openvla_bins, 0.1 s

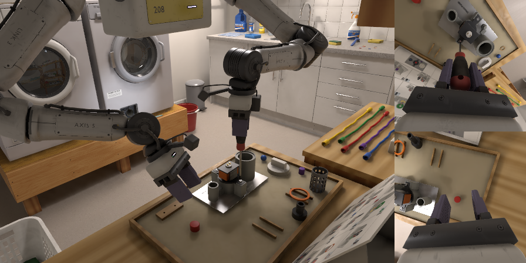R -21 132 667, 59 79 15, -35 42 -84, 46. L 118 -9 773, 4 90 44, 27 -43 86, 32. Base. Camera 570, -4 -90 -43

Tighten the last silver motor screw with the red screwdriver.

128 128 128 128 128 128 125 128 130 129 129 126 127 0 128 128 128
